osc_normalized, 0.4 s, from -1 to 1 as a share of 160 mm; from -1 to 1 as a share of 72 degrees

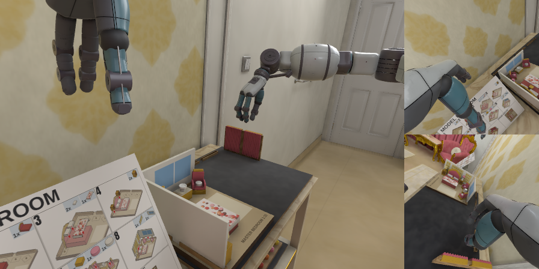R 756 -243 1018, 1 6 -100, 0 100 6, 31, tips 22 33 153, 33 84 154, 9 84 154. L 463 451 1227, 0 0 -100, -100 0 0, 119, tips 22 14 152, 30 -130 154, 6 -130 154. Base. Camera 130 564 1287, 70 -63 -34, -65 -76 5

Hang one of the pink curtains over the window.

[0.030, -0.288, -0.269, -0.005, -0.002, 0.115, 0.48, 0.000, 0.000, 0.000, 0.000, 0.000, 0.000, 0.000, 0.000, 0.000, 0.000, 0.000, 0.000, 0.000, 0.000, 0.000, -1.00, 0.000, 0.000, 0.000, 0.000, 0.000, 0.000, 0.000, 0.000, 0.000, 0.000, 0.000, 0.000]
